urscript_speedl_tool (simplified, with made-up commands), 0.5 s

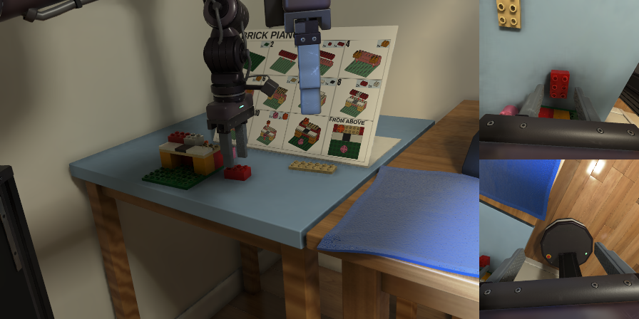R 71 121 534, 0 100 0, -11 0 -99, 110. L -39 323 881, 0 100 0, -48 0 -88, 47. Base. Camera 1129, -3 35 94, 100 9 0

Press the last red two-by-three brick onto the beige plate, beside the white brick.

right: speedl(in_tool([0.000, 0.000, 0.000, 0.00, 0.00, 0.00]), a=5)
right: rq_move(0)
left: speedl(in_tool([0.001, 0.000, 0.048, 0.01, 0.01, -0.02]), a=5)
left: rq_move(238)
set_base([0.000, 0.000, 0.000])
